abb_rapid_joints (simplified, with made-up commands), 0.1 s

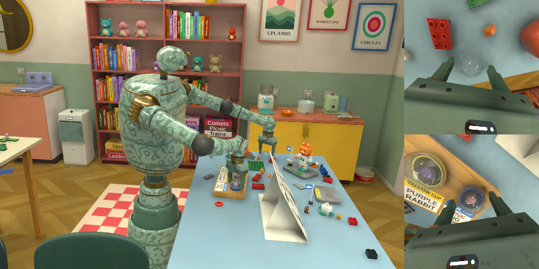R joints 77 15 -98 85 99 -91 46, 457 -39 837, 0 0 -100, 81 -59 0, 77. L joints 66 39 -67 33 96 -85 -93, 557 496 806, 1 6 -100, -94 35 1, 76. Torso joints 349. Base. Camera 683 -1468 1590, -26 91 -33, 96 28 2
T_ROB_R: MoveAbsJ [77.4,15.3,-98.0,85.2,99.2,-90.9,46.4], v10, fine, tool0;
T_ROB_R: g_MoveTo 76.6;
T_ROB_L: MoveAbsJ [66.4,39.2,-67.5,33.3,96.3,-84.9,-93.2], v10, fine, tool0;
T_ROB_L: g_MoveTo 76.4;
Set_torso [348.7];
Set_base [0.0,0.0,0.0];

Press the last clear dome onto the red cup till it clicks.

T_ROB_L: MoveAbsJ [66.1,37.7,-67.2,30.3,95.7,-83.4,-95.2], v150, fine, tool0;
Set_base [0.1,-0.2,0.0];
